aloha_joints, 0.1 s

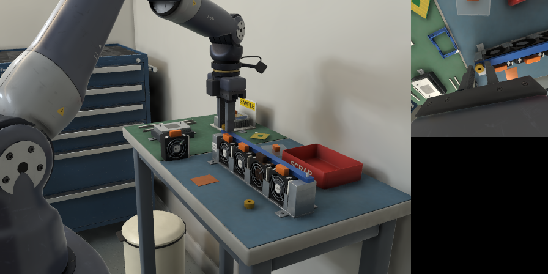R joints -12 50 58 -1 72 31, 619 115 88, 0 -1 -100, -33 -94 1, 27. Torso joints 478. Base. Camera -90 -528 382, 67 67 -32, 71 -71 0
[-0.206, 0.879, 1.015, -0.011, 1.251, 0.549, 0.25, 0.478, 0.000, 0.000, 0.000]

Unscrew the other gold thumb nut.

[-0.206, 0.882, 1.009, -0.008, 1.260, 1.036, 0.25, 0.478, 0.000, 0.000, 0.000]
